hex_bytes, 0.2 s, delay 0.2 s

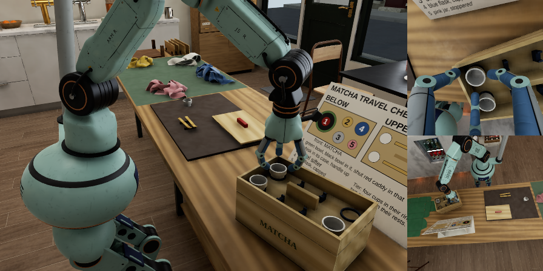R 184 433 666, 3 99 15, -19 15 -97, 56, tips 0 -39 147, 29 17 147, -30 17 146. Base. Camera 583, -1 47 88, 100 2 0

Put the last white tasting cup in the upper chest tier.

800800800800800800A0F800800800800800800800800800800800800
